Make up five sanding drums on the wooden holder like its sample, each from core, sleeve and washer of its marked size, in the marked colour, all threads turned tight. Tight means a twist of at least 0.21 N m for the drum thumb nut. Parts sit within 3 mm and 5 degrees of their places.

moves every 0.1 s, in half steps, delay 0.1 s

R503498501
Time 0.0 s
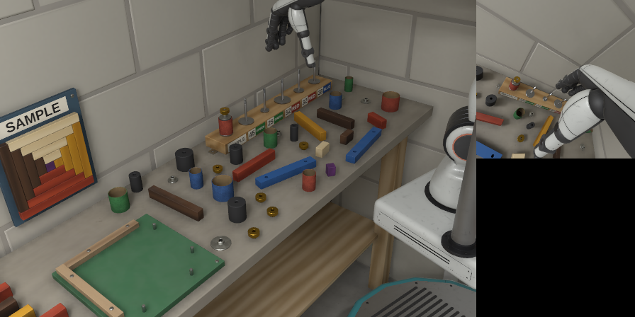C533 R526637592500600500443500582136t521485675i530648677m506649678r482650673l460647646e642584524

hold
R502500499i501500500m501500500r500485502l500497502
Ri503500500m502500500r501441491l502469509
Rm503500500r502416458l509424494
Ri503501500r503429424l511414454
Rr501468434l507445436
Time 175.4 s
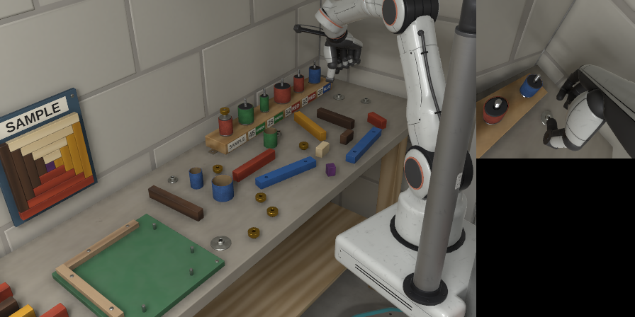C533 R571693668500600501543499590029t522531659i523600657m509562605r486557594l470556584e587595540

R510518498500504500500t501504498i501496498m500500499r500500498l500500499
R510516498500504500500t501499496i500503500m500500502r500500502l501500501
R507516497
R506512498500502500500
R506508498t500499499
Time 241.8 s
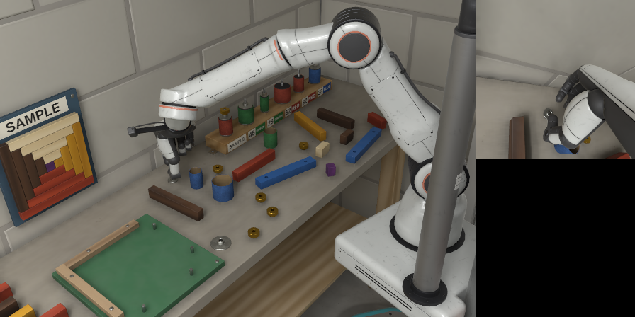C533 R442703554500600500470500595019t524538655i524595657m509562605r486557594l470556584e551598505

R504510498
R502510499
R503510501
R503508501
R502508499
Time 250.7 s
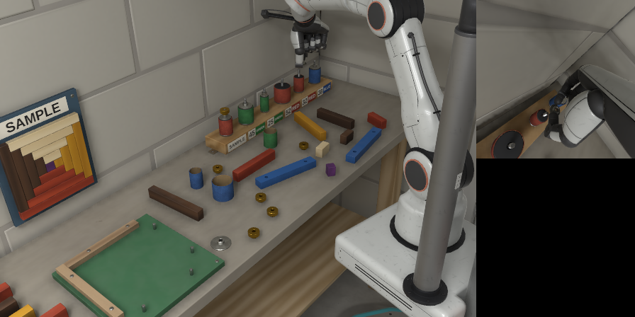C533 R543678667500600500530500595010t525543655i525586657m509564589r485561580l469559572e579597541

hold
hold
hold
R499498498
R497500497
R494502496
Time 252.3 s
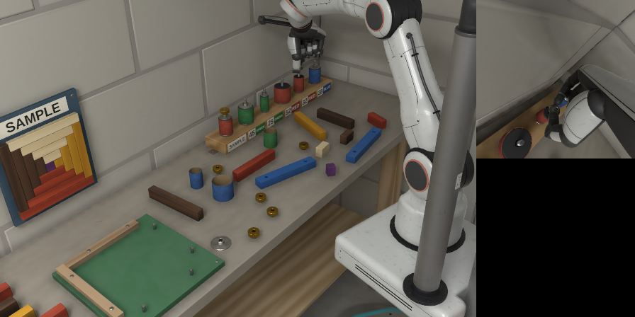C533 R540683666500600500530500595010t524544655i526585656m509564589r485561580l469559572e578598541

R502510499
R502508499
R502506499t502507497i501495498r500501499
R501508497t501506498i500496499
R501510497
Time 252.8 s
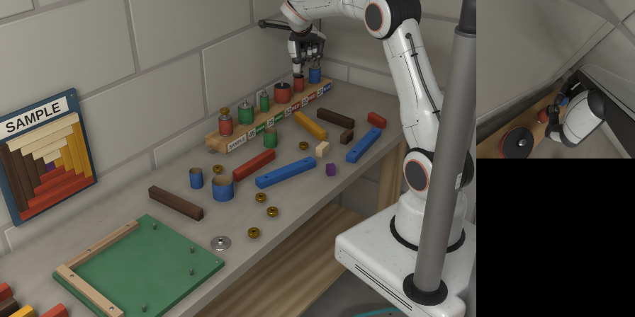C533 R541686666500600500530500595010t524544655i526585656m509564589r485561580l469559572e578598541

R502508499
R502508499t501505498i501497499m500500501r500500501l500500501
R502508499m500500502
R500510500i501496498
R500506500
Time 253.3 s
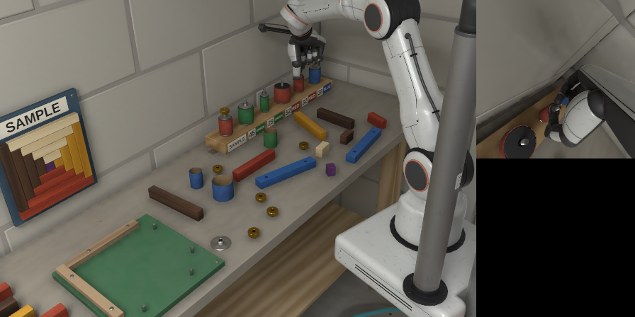C533 R541689666500600500530500595010t524544655i526585657m509564590r486561580l468559573e578599542

Rt501507497r500500499
R502498499t501508497i500495498m500500499
Rl501500499
hold
hold
hold
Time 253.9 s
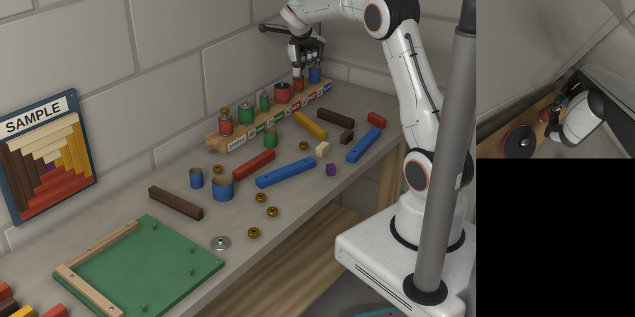C533 R540689666500600500530500595010t524543655i525585656m509564590r486561580l469559572e578599542

hold
Rt501504499i501498499
Rt500500499i500499500
Rt500499500i500501500
Rt500498500i500502500
Rt500497500i500503500
Rt500497500i499503500
hold
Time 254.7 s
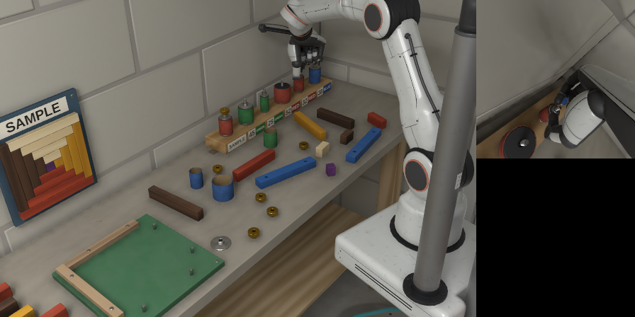C533 R541689666500600500530500595013t524541655i525587656m509564590r486561580l469559572e578599542

Rt500499500i499503500m500499504r500499502l500499502
Rt500502500m500499508r500498506l501496504
Rm500499508r500498505l500499506
Rm500500509r500498509l501499504
Rm500499508l501499508
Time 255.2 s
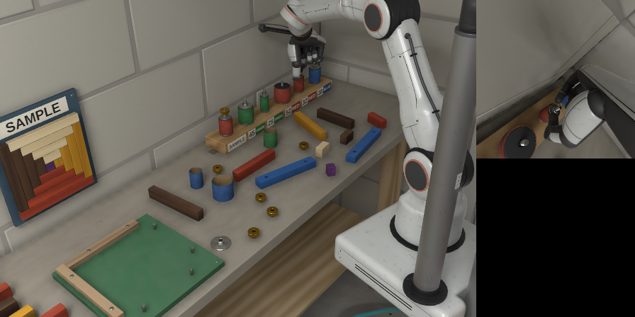C533 R541689666500600500530500595014t524541655i524591657m509562598r486559585l469557577e578599542

Rm500500503r500499507
Rm500500503r500500503
Rr500500502
R501488497t499495500i499506500r500500501
R501472497t499490500i499510500
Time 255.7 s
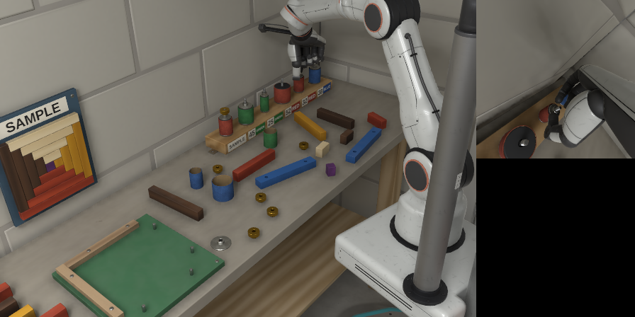C533 R541689666500600500530500595014t524542655i524591657m509562604r486557593l470555584e578599542

R496458486
R490458465500496500500
R480466441500494500500
R471478417500492500500
R465490400500490500500
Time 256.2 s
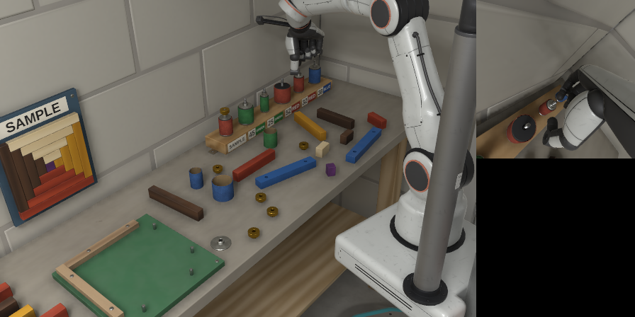C533 R537679657500600500527500596028t523532655i523601657m509562605r486557593l470555584e579594535

R462498394500490500500
R463506390497488499500
R461510386496486500500
R461510386496484500500
R463510390498484501500
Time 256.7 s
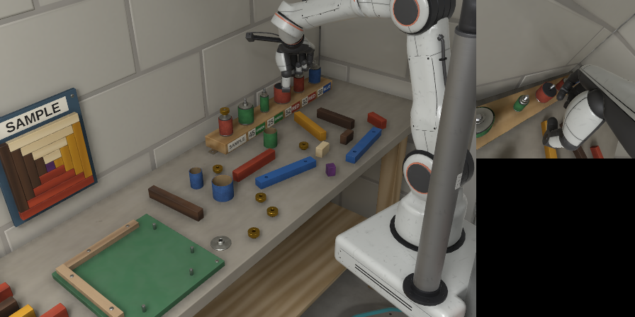C533 R526680627500600501515499599028t523532655i523601657m509562605r486557593l470555584e585586515

R462512388498484501500
R463512392496484500500
R463512390496482500500
R461510391496480500500
R461510391496480500500
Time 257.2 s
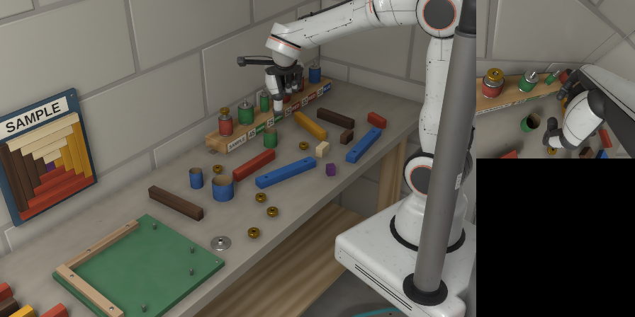C533 R516683597500600502499498600028t523532655i523601657m509562605r486557593l470555584e594583501

R461512393496482502500
R463512390496482502500
R463510392496480500500
R461512393494480500500
R462512394494482500500
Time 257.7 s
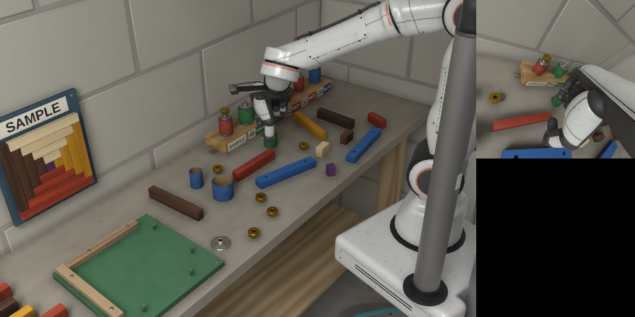C533 R505686567500600502481498598028t523532655i523601657m509562605r486557593l470555584e602583495

R461510393496482500500
R461512393496482500500
R461512391496482502500
R461512391496482502500
R463512390496482500500
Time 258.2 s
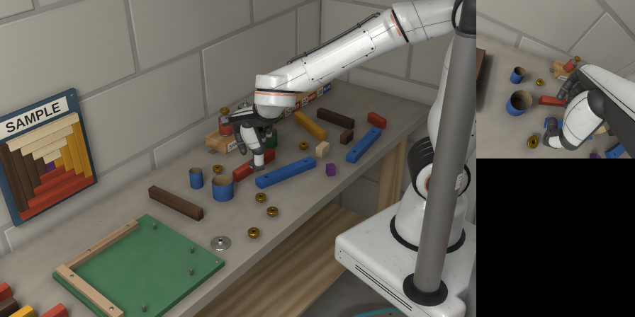C533 R494689537500600502465498594028t523532655i523601657m509562605r486557593l470555584e604583495

R460512389496484500500
R459512387496484500500
R459514387496486500500
R462514394496488500500
R463516403496488500500
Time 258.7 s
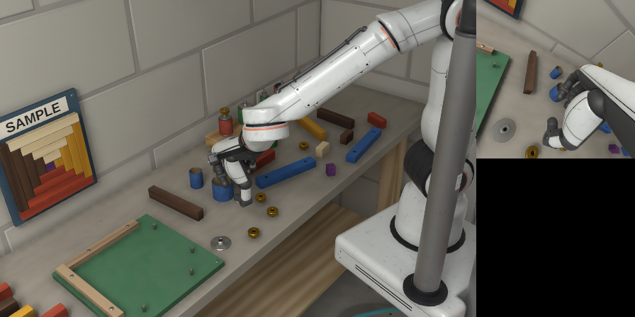C533 R483693506500600502453498588028t523532655i523601657m509562605r486557593l470555584e596583496

R469518415496490500500
R474522428496494500500
R483524449496496502500
R489522468496496502500
R493516483
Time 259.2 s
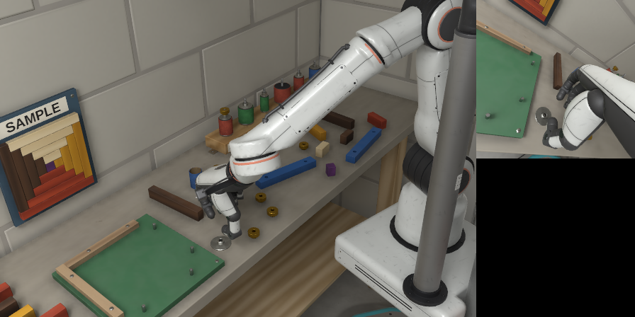C533 R476699487500600502447499585028t523532655i523601657m509562605r486557593l470555584e584584491

hold
R500500500
hold
hold
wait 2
R503500503
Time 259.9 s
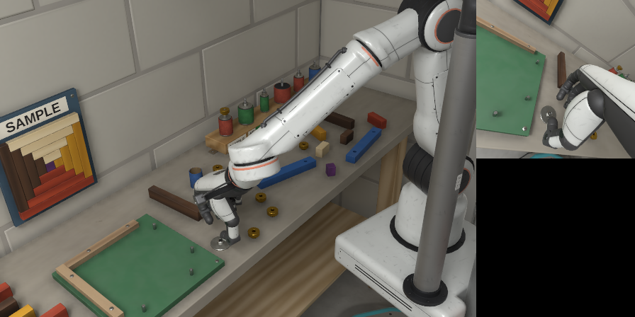C533 R476701486500600500447500585028t523532655i523601657m509562605r486557593l470555584e582585490

hold
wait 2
R501500502
R502504504
R503506503
R503508503
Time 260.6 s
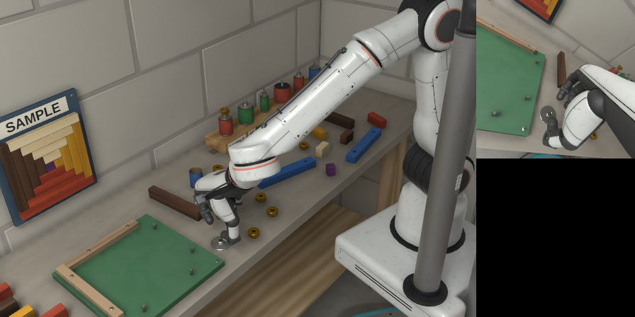C533 R476701486500600500447500585028t523532655i523601657m509562605r486557593l470555584e582585490

R503508501
R501510502
R501510502
R503510501
R503508501
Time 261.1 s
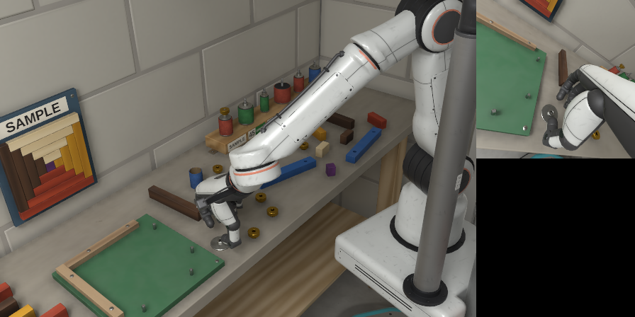C533 R476704486500600500447500585028t523532655i523601657m509562605r486557593l470555584e581585490

R501508502
R501510502
R502510499
R502508499
R501508502
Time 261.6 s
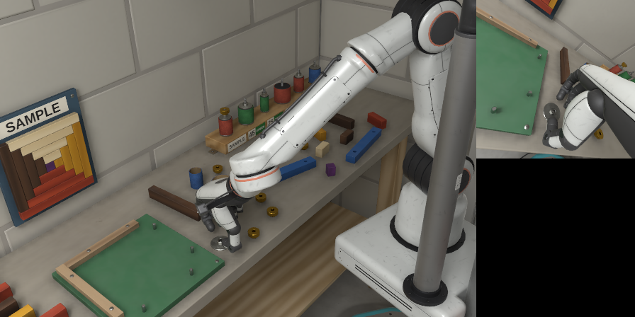C533 R476707486500600500447500585028t523532655i523601657m509562605r486557593l470555584e579585489

R501508502
R503508501
R503510501
R503510501
R503510501
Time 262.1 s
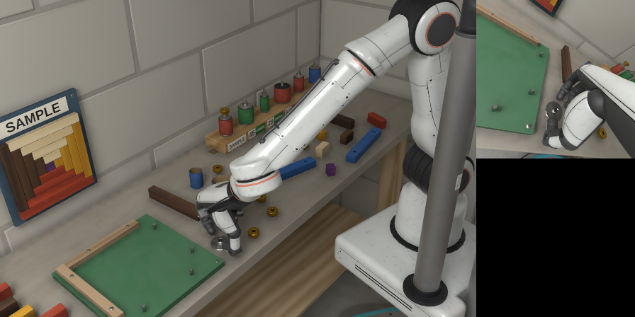C533 R476710486500600500447500585028t523532655i523601657m509562605r486557593l470555584e578586489

R500508500
R500508500
R503498501
hold
hold
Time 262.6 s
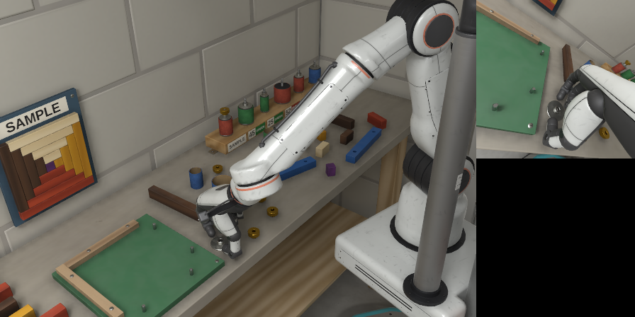C533 R476711486500600500447500585028t523532655i523601656m509562605r486557593l470555584e577586488

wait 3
R500498500t501508500i500495500
hold
Rt501507500i501495500
Rt500498500i500499500
R500500500t500501499i501497499r500500499
Rt500504498i501494498m500500496r500500496l501501497
